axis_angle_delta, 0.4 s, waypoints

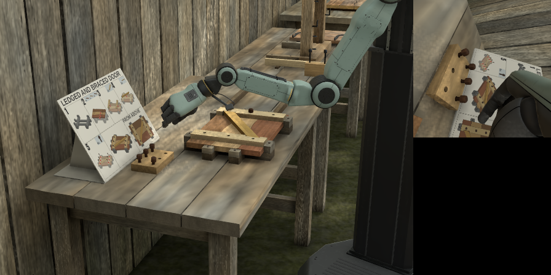R 546 -547 117, -3 -70 -72, 100 -7 3, 14, tips 20 33 149, 20 80 150, 8 52 89, -14 48 79. Base. Camera 2073 911 870, -71 -60 -36, -64 77 -1

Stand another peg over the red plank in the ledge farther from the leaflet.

position: 7.1 -1.3 -2.5; rotation: -0.48 -0.11 0.87 3.9; gripper: 1.4; thumb: 0.0 0.0 0.0; index: 0.0 0.0 0.0; middle: 0.0 0.0 0.0; ring: 0.0 0.0 0.0
base: 0.0 0.0 0.0
